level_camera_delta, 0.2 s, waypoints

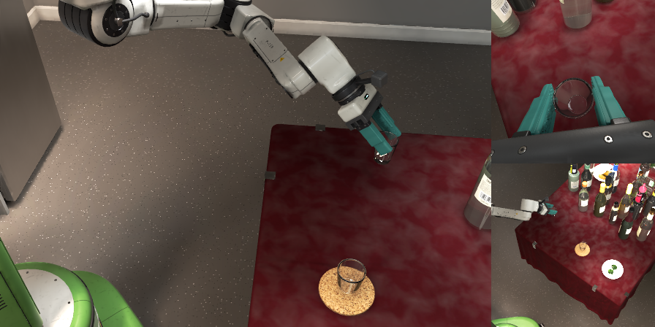R 302 712 820, 65 66 -38, -50 -1 -86, 48. Camera 805, 0 69 72, 100 0 0

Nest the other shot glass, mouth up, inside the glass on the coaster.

R489459473500506500493
